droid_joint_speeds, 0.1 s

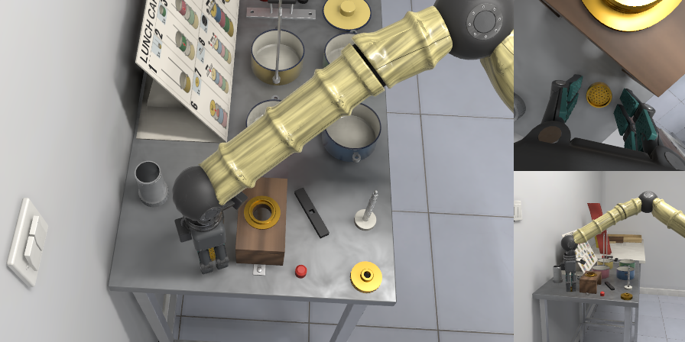R joints 127 28 35 89 -52 -62 10, 834 -221 26, 0 0 -100, -43 90 0, 66. Torso joints 477. Base. Camera 700 206 1157, 5 -47 -88, -99 -12 1

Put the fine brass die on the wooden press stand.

[0.00, 0.00, 0.00, 0.00, 0.00, 0.00, 0.00, 0.41, 0.000, 0.000, 0.000, 0.00]
